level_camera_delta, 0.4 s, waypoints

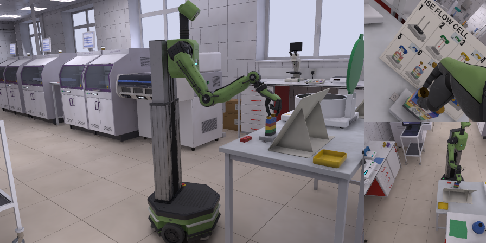R 482 319 1567, 0 100 0, 84 0 -55, 12, tips 15 28 124, 15 66 125, 7 43 74, -11 40 66. Base. Camera 456, -1 22 98, 100 4 0

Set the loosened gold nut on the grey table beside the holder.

R500500500500500500488t501515496i502484496m500500497r501500496
